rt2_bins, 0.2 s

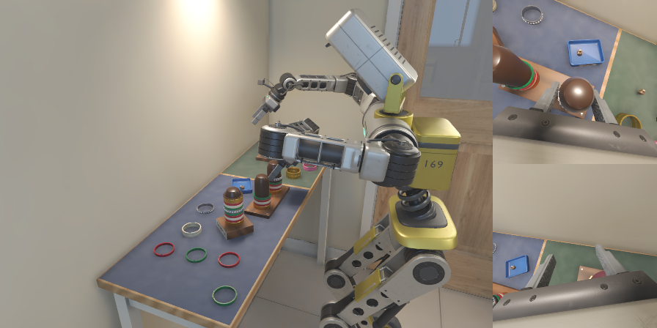R 540 -379 195, 65 13 -74, 21 -98 1, 76. L 403 -83 85, 56 0 -83, -1 -100 0, 59. Base. Camera 190 1043 640, 24 -88 -41, -97 -25 -3

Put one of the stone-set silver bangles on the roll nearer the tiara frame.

0 128 128 128 128 128 128 79 128 128 124 129 130 128 78 128 128 128
